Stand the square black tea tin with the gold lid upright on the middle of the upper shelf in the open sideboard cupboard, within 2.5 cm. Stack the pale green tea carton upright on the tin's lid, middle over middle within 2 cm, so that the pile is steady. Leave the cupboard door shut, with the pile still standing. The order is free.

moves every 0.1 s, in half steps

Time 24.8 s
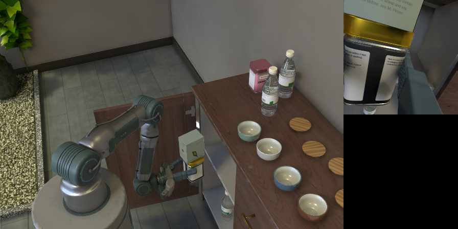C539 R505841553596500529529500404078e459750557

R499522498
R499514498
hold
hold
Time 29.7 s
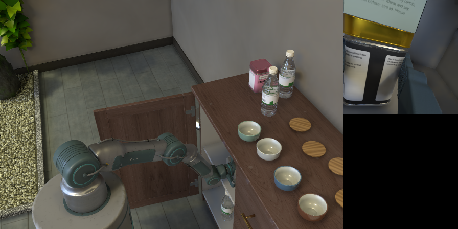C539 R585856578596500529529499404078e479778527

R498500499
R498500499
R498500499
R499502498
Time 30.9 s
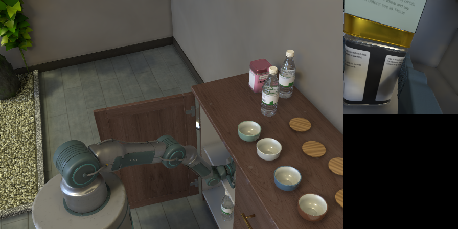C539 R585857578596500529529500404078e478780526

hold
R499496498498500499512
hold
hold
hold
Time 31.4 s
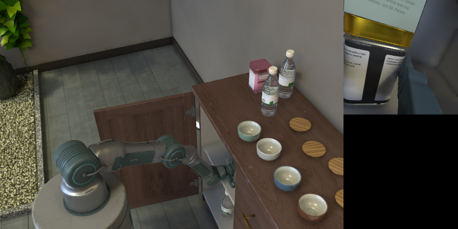C539 R585857578596500529529499404090e478780526

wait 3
R497496497
R492498493
R484498489
R473498486
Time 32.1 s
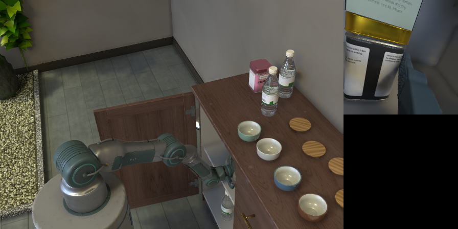C539 R583858577596500529529499404090e479778526

R457498483
R439496480
R424492475
R412486472
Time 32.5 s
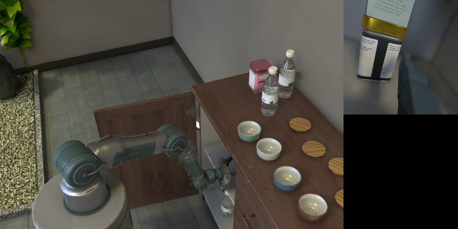C539 R569857572596500529529499404090e480769530

R402482471
R400476470502500499500
R400468470
R411464471
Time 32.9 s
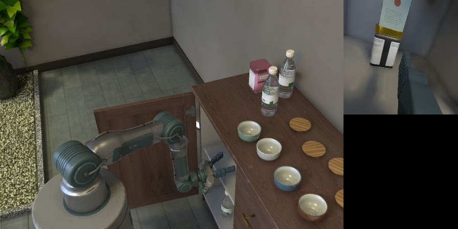C539 R549852566595501530530500405090e479758537

R424464475
R443468481
R462476487
R480484492
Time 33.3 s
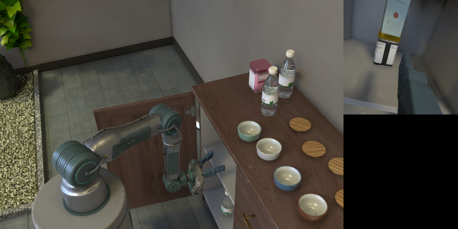C539 R538846562596500530530500404090e476752542

R491492495
hold
hold
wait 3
R501498498
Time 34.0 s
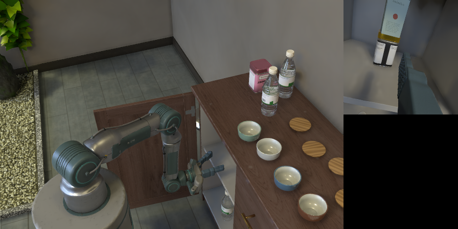C539 R538846562596500529529500404090e476751542

hold
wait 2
R492490498498504501460
R486480498496508505460
R473462498495516509460
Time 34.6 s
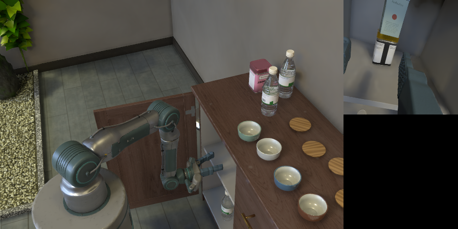C539 R536844562597503526526499403064e475749544

R464446495495524511460
R447428495496534513460
R436416491500542515460
R427408493509550513477
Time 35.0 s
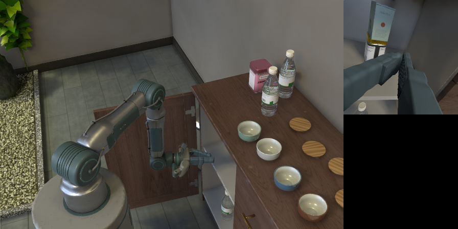C539 R525829561599512501501498400000e462729556

R423410493519554514500
R419414499528558517500
R416420502538560518500
R414428508548560521500
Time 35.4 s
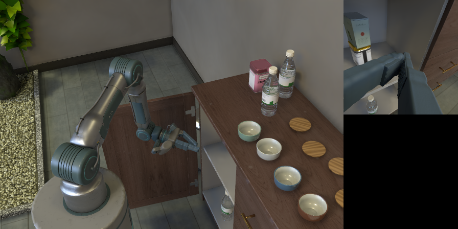C539 R508812561590528467461517409000e443705561

R414436510553560524500
R414440514556560527500
R413446518558560528500
R413448524558558530500
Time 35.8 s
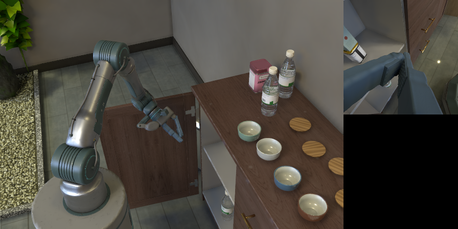C539 R490800564564560452425536445000e433681553

R414450528558556530500
R413450532559556532500
R407450537559556532500
R405448545557554532500
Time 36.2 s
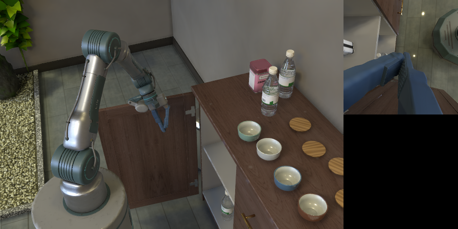C539 R471791571530588464405530494000e429663538

R403446550555550531500
R404446557550544530500
R404446561544534528500
R404450563535520521500
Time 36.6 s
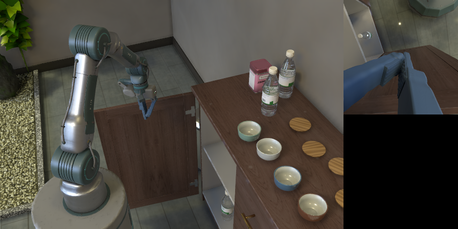C539 R451780583505599491404508527000e424652525

R406452564527508514500
R408458564519494508500
R411464567515484505500
R412472572512480502500
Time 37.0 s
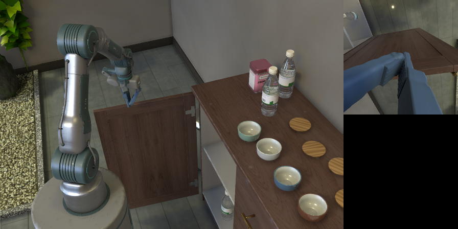C539 R432772597501600504403500522000e416648522

R414480577511478499500
R419492580511480499500
R425504582508482500500
R435526577506484502500
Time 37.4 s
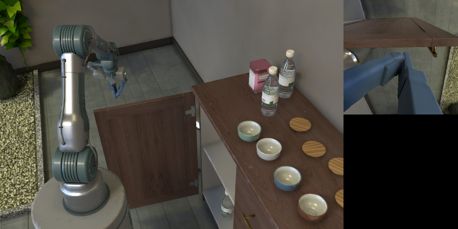C539 R416772614501600509400500509000e409652529

R447548565502488501500
R462566543498492501500
R477576520495496503500
R492570493493498502500
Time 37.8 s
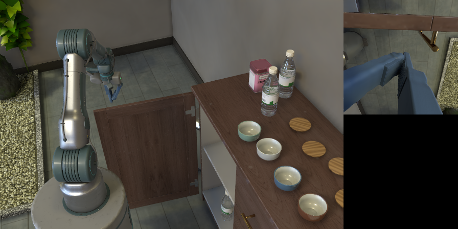C539 R409787622500600506400500504000e407662542

R501558469494500500500
R509536448498502499500
R513520435500504500500
R519504422500506500500
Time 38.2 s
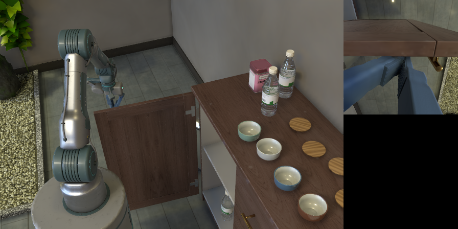C539 R411794611500600504400500505000e407662542

R523502409500506500500
R530498400500508500500
R536498396500512500500
R544498396498514499500
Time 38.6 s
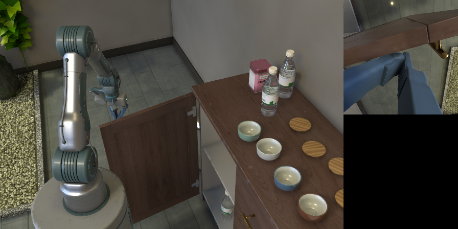C539 R418794591500600504401500512000e411654532

R549498398498516499500
R555498400498518499500
R560498403500522500500
R566498407500526500500
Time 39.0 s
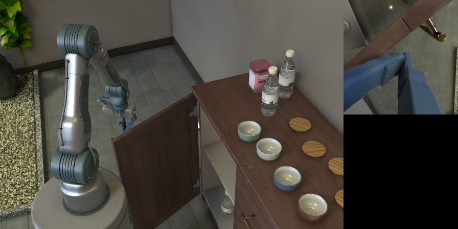C539 R430794571500600504404499527000e416648522

R571496411498528499500
R577496417498530499500
R582498420499532498500
R587498426499534498500
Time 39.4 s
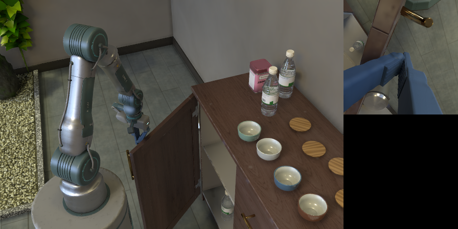C539 R447794554501600504412499547000e424645513

R590498431501534496500
R596500439507534492500
R600502445512534487500
R606502454518534482500
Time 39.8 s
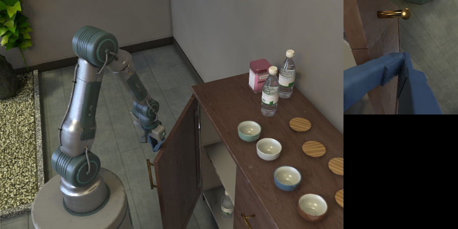C539 R467795542507599510426499567000e433645505

R610504462520532477500
R616506470521528473500
R618506477521524471500
R622506482521520471500
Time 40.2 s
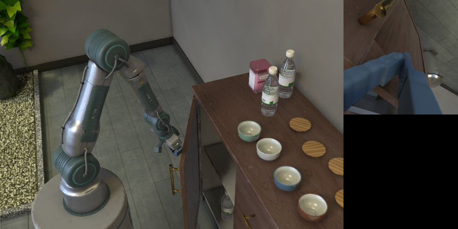C539 R490796537528594521440499580000e442647502

R624508485519518470500
R618510496517516470500
R610508504517514470500
R596506508515510471500
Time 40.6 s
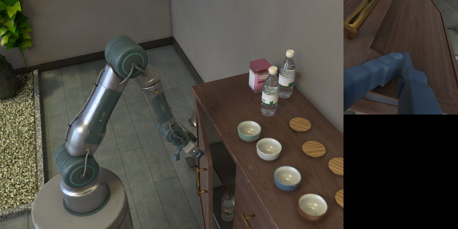C539 R513799536548583529449499586000e455654502

R583504510512508472500
R569500513511506476500
R557500513510504482500
R545498511508502486500
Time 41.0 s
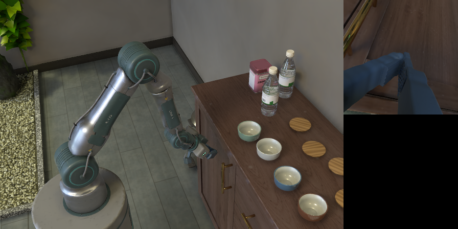C539 R527799538560573532453500588000e463660504

R535498508506502487500
R525498506505502491500
R518498503502500492500
R512496502502500494500
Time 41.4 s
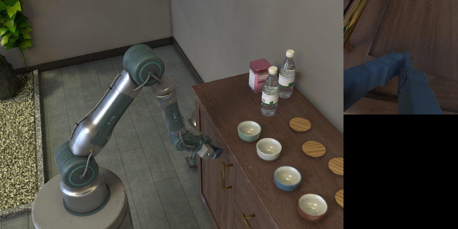C539 R532799539565568534453500588000e467664505

R506498502
R498498499
R490496497
R473488492498500508500
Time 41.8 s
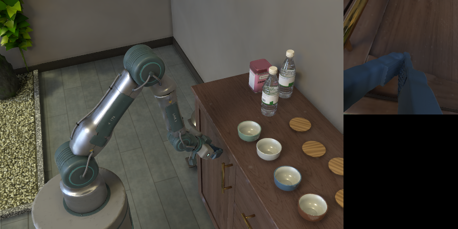C539 R532799539565568534453500588000e467664505

R458480487493500515500
R448470484490500520500
R448468484487500521500
R466478490491500516500
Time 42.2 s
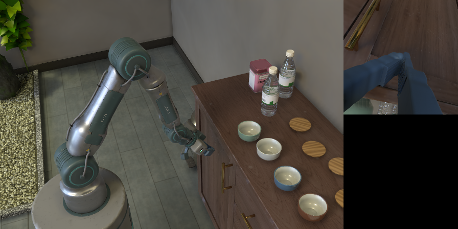C539 R522794536555578529453500589000e458655501

R487490496
hold
hold
R493494496499500502540
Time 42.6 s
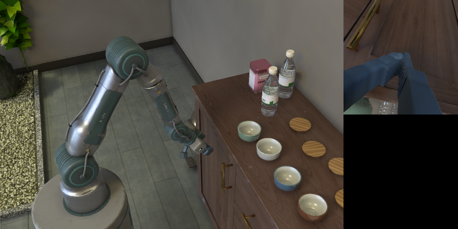C539 R521794536553580528453500588000e456654500

R484490491498500508540
R474484488493500515540
R467478484490500520540
R462468482486498527540
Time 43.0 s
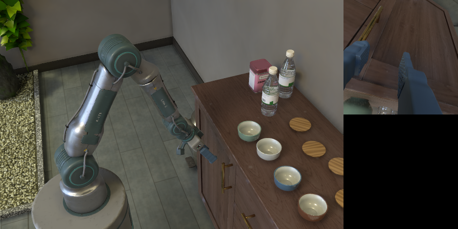C539 R516790533544587524453500588056e451650498

R460458480484498531538
R466454481485498529500
R473456486487498523500
R482466490492500514500
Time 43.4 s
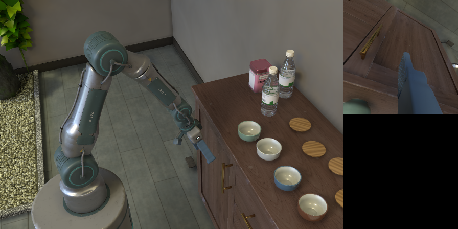C539 R509782530527595515452500588090e442645493

R490476493495500509500
R495486496
hold
hold
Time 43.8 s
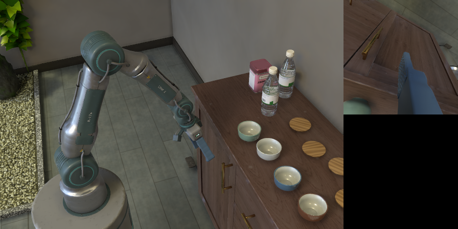C539 R509779529524596514452500588090e440643492

hold
hold
hold
hold
